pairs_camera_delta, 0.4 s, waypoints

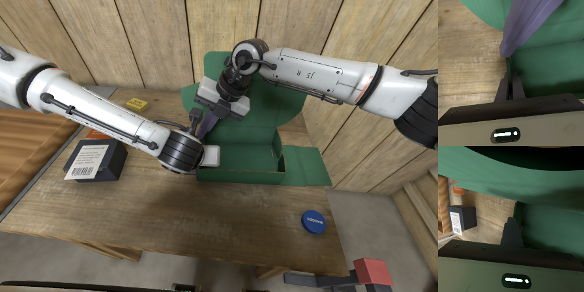R -55 -38 537, -45 53 72, 89 34 31, 0. L -58 38 561, 3 11 99, 100 5 -4, 8. Base. Camera 480, 0 -65 -76

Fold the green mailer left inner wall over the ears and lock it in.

R: position x=-1 y=+5 z=+8 rotation rx=-0.3 ry=+0.5 rz=+0.3 | L: position x=-2 y=+5 z=+4 rotation rx=-1.2 ry=-0.3 rz=+0.1 grip=-4 | base forward=+0 left=+0 turn_left=+0.0
